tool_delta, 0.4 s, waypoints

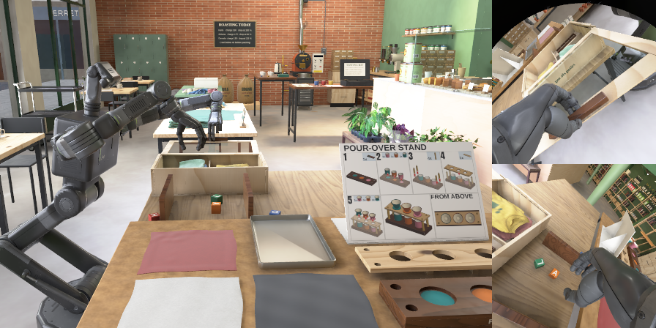R -198 339 1508, 0 100 1, 99 0 10, 36, tips 15 21 124, 21 72 125, 4 72 125, -13 73 122, -28 75 109. L -180 459 2264, 0 100 1, 4 -1 100, 12, tips 14 -32 124, 25 -59 125, 5 -58 125, -10 -43 56, -22 -41 51. Base. Camera 1391, 0 26 97, 100 0 0

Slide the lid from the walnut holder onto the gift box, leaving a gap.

R500500500500500500501t500500500i500500500m500500500r500500500l500500500 L508493502500500491488t500461480i496519491m500519489r500500500l501501501
